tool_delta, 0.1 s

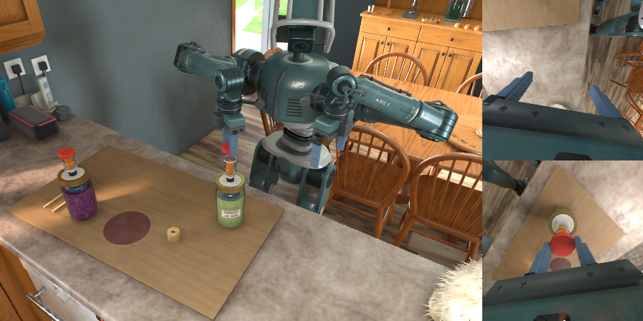R -23 594 906, 0 100 0, 40 0 -92, 45. L 244 558 820, 0 100 0, 72 0 70, 110. Base. Camera 901, 1 58 81, 100 -2 0

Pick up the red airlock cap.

R500500504500500500491 B500500500
